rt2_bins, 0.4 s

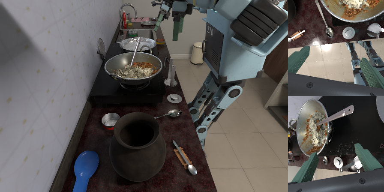R 415 -127 1166, 44 52 -73, 5 -83 -56, 78. L 361 257 1241, 0 1 -100, -35 -93 -1, 108. Base. Camera 520 945 1453, -1 -78 -62, -100 2 -1

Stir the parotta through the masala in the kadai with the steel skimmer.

0 146 117 116 183 121 100 104 128 128 128 128 128 128 5 128 128 128
